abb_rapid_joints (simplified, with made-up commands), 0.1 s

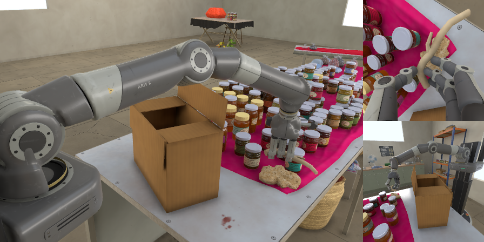R joints 17 74 -21 41 21 66 105, 831 -289 134, 30 9 -95, -91 -29 -31, 13, tips 0 -27 175, 30 25 178, 0 10 177, -30 24 178. Torso joints 897. Camera -188 -499 687, 77 49 -41, 55 -84 2
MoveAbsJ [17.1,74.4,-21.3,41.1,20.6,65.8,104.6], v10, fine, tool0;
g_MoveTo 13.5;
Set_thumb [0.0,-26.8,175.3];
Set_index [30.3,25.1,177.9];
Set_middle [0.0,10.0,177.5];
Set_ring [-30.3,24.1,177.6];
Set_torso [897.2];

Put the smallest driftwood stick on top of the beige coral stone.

MoveAbsJ [17.4,76.7,-21.5,38.1,20.5,66.4,105.2], v150, fine, tool0;
g_MoveTo 0.3;
Set_thumb [0.0,-4.4,167.1];
Set_index [30.3,12.7,173.7];
Set_middle [0.0,-4.5,170.8];
Set_ring [-30.3,12.5,173.9];
